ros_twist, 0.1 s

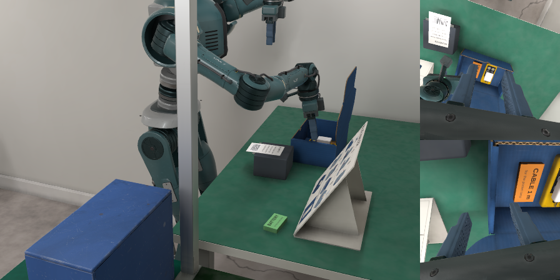R 481 -29 124, 21 3 -98, -13 99 0, 54. L 299 80 400, 1 0 -100, 0 100 0, 35. Base. Camera 616 -1630 753, -27 88 -39, 95 30 0

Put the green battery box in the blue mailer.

right_twist: {linear: {x: -0.027, y: -0.271, z: -0.020}, angular: {x: 0.01, y: 0.03, z: 0.77}}
right_gripper: {position: 0.054}
left_twist: {linear: {x: 0.000, y: 0.000, z: 0.000}, angular: {x: 0.00, y: 0.00, z: 0.00}}
left_gripper: {position: 0.035}
cmd_vel: {linear: {x: 0.000, y: 0.000}, angular: {z: 0.00}}
